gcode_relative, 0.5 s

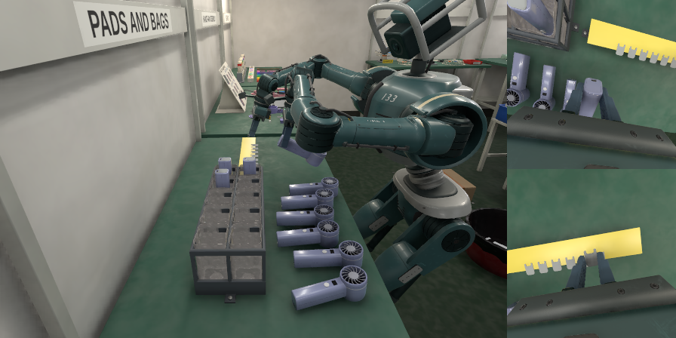R 513 -281 923, 32 1 -95, 5 -100 0, 22. L 401 -36 980, 22 -5 -98, -3 -100 4, 29. Base. Camera 483 903 1351, 2 -89 -45, -100 -1 -2

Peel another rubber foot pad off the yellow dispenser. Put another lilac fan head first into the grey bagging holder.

T1 G91 G1 X16.6 Y56.9 Z33.3 A0.2 B1.1 C3.7 S15.7
T2 G91 G1 X50.7 Y34.4 Z106.5 A-1.1 B-18.3 C-1.7 S20.3
